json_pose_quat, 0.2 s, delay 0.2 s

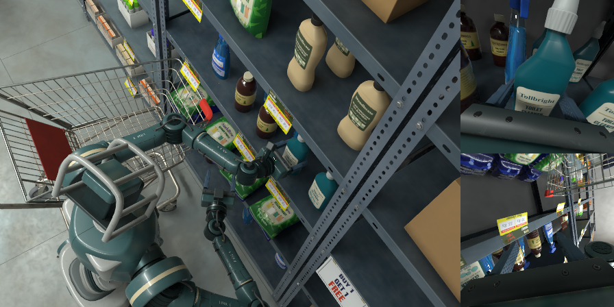R 434 38 939, 64 76 -9, -77 64 1, 77. L 653 -72 1061, 96 -3 -26, -3 -100 0, 83. Base. Camera -58 -551 2522, 32 36 -88, 82 -56 7
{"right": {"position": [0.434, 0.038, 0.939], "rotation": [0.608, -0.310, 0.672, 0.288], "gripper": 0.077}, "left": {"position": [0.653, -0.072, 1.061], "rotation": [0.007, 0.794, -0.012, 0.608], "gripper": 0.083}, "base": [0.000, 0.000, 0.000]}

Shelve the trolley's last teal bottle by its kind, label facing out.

{"right": {"position": [0.434, 0.038, 0.940], "rotation": [0.608, -0.310, 0.671, 0.288]}, "left": {"position": [0.654, -0.072, 1.056], "rotation": [0.007, 0.795, -0.014, 0.607], "gripper": 0.106}}
